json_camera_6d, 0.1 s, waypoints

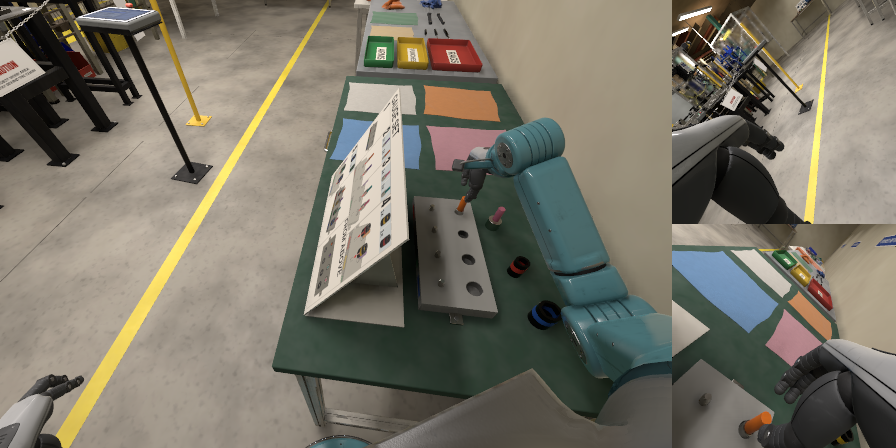R 297 -79 647, 1 61 79, 23 -77 60, 36, tips 15 22 124, 21 72 125, 4 72 125. L -407 306 446, -9 51 86, 43 79 -43, 96, tips 15 12 123, 21 -106 124, 4 -106 125. Base. Head -20 49. Camera 1390, 0 -66 -75
{"right": {"position": [0.297, -0.079, 0.647], "rotation": [-0.974, -0.171, 0.149, 0.226, -0.771, 0.595], "gripper": 0.036, "thumb": [0.015, 0.022, 0.124], "index": [0.021, 0.072, 0.125], "middle": [0.004, 0.072, 0.125]}, "left": {"position": [-0.407, 0.306, 0.446], "rotation": [0.898, -0.331, 0.291, 0.432, 0.795, -0.427], "gripper": 0.096, "thumb": [0.015, 0.012, 0.123], "index": [0.021, -0.106, 0.124], "middle": [0.004, -0.106, 0.125]}, "base": [0.000, 0.000, 0.000], "head": [-0.353, 0.851]}

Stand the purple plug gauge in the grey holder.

{"right": {"position": [0.297, -0.079, 0.647], "rotation": [-0.974, -0.171, 0.146, 0.225, -0.775, 0.591], "gripper": 0.036, "thumb": [0.015, 0.023, 0.124], "index": [0.021, 0.072, 0.125], "middle": [0.004, 0.073, 0.125]}, "left": {"position": [-0.407, 0.307, 0.446], "rotation": [0.898, -0.331, 0.291, 0.432, 0.795, -0.427], "gripper": 0.096, "thumb": [0.015, 0.012, 0.123], "index": [0.021, -0.106, 0.124], "middle": [0.004, -0.106, 0.125]}, "base": [0.000, 0.000, 0.000], "head": [-0.356, 0.851]}
